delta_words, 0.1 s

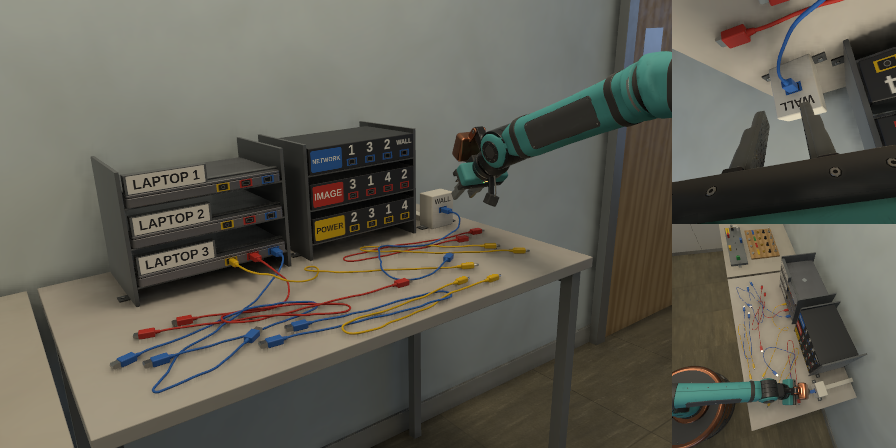R 299 361 1373, -23 64 73, -96 -1 -30, 34. Camera 471, -1 30 96, 100 5 0

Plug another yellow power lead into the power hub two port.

R right 5 up 9 near 22 cw 12
